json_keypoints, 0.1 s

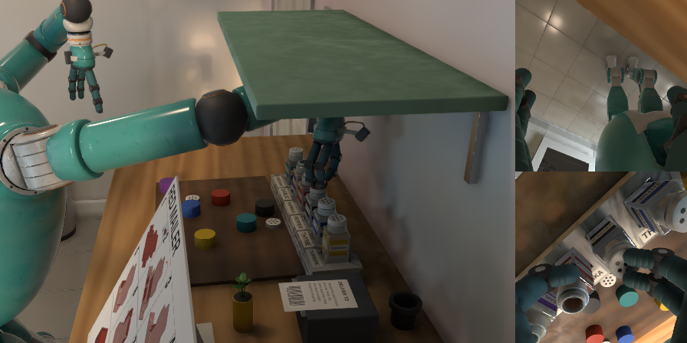R 565 -441 120, -18 -7 -98, -89 -41 19, 38, tips 0 -28 129, 12 27 133, -12 27 133. L 321 197 194, 0 1 -100, 0 -100 -1, 126, tips 0 75 145, 12 -74 147, -12 -74 147. Base. Camera -206 -1224 617, 56 73 -40, 79 -61 0
{"right": {"points": [586.2, -432.1, 238.2, 590.6, -428.9, 114.9, 539.0, -452.7, 126.1], "thumb": [0.0, -27.9, 129.0], "index": [11.5, 27.1, 132.9], "middle": [-11.5, 27.1, 133.1]}, "left": {"points": [321.0, 196.3, 314.0, 321.3, 123.9, 193.6, 321.2, 270.0, 194.4], "thumb": [0.0, 75.1, 145.4], "index": [11.5, -74.1, 146.5], "middle": [-11.5, -74.1, 146.5]}, "base": [0.0, 0.0, 0.000]}

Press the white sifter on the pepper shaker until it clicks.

{"right": {"points": [578.2, -439.7, 240.7, 584.6, -429.4, 117.7, 531.2, -452.8, 127.2], "thumb": [0.0, -27.0, 129.0], "index": [11.5, 28.0, 135.2], "middle": [-11.5, 28.1, 135.3]}, "left": {"points": [320.9, 196.0, 314.9, 321.3, 123.7, 194.5, 321.2, 269.7, 195.3]}, "base": [-0.1, 0.0, 0.000]}
